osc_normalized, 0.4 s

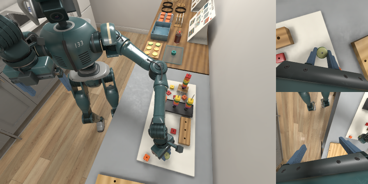R 417 -3 1292, 0 0 -100, 0 100 0, 110. L 635 405 917, 32 21 -93, 55 -83 0, 32. Base. Camera 742 250 1659, -57 9 -81, 18 98 -1

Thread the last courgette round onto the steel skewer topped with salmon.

[0.000, 0.000, 0.000, 0.000, 0.000, 0.000, -1.00, -0.450, 0.049, 0.297, 0.002, 0.000, 0.161, 0.46, 0.000, 0.000, 0.000]
